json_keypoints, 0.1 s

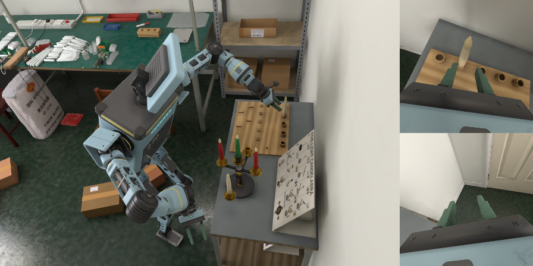R 488 -316 61, 61 -58 -54, -69 -72 -1, 50. L 527 576 111, 59 26 -76, 41 -91 0, 42. Base. Camera 950 -772 1445, -41 54 -73, 86 49 -12
{"right": {"points": [414.2, -246.7, 125.0, 512.1, -290.8, 61.0, 463.8, -341.7, 60.6]}, "left": {"points": [456.8, 544.1, 203.0, 540.2, 547.4, 111.4, 514.5, 604.1, 111.2]}, "base": [0.0, 0.0, 0.000]}

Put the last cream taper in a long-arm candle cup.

{"right": {"points": [413.9, -246.8, 124.9, 511.8, -291.0, 60.9, 463.5, -341.8, 60.4]}, "left": {"points": [464.5, 556.7, 194.0, 547.9, 560.7, 102.4, 521.8, 617.2, 102.3]}}
